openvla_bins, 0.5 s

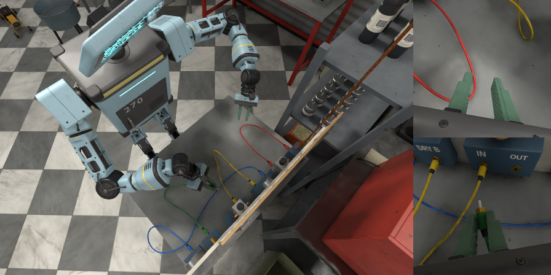R 25 221 982, 62 55 56, -38 84 -40, 15. L 188 -102 1121, -10 90 41, -98 -15 9, 29. Base. Camera 1096, -3 -44 -90

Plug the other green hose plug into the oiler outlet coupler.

144 176 137 130 158 189 1 128 128 128 128 128 128 66 128 128 128
